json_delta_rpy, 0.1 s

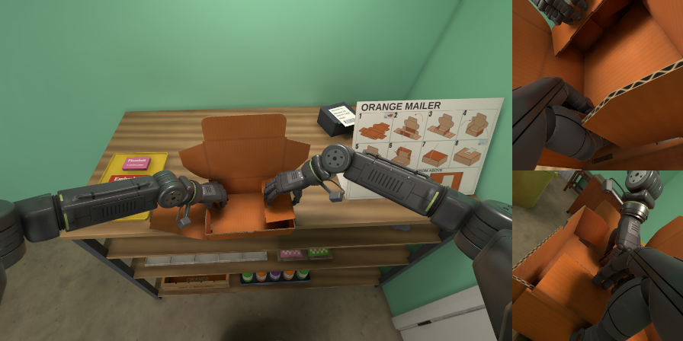R 483 -92 79, 1 15 -99, 3 99 15, 58, tips 12 3 105, 18 71 106, 3 76 107, -10 75 102, -23 76 91. L 517 91 18, 17 -1 -98, -35 93 -7, 0, tips 12 -34 103, 17 -44 105, 7 -43 105, -11 -43 102, -24 -43 92. Base. Head -3 49. Camera 131 -3 630, 65 -3 -76, -5 -100 0

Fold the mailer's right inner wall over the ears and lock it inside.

{"right": {"position": {"x": -0.5, "y": -0.3, "z": -2.9}, "grip": 0.53}, "left": {"thumb": {"thumb_x": 0.3, "thumb_y": 1.1, "thumb_z": 0.9}, "middle": {"middle_x": 0.1, "middle_y": -1.0, "middle_z": 0.6}}}
